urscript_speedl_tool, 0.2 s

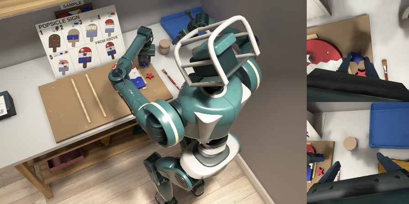R 196 997 1127, -33 87 37, 75 0 66, 110. L -6 1104 1032, 0 100 -2, 100 0 4, 39. Base. Camera 1158, 3 82 57, 100 -4 0

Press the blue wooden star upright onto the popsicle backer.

speedl(in_tool([0.000, 0.000, 0.000, 0.00, 0.00, 0.00]), a=5) # right
rq_move(0) # right
speedl(in_tool([-0.084, -0.094, -0.085, 0.02, 0.01, 0.55]), a=5) # left
rq_move(187) # left
set_base([0.000, 0.000, 0.00])
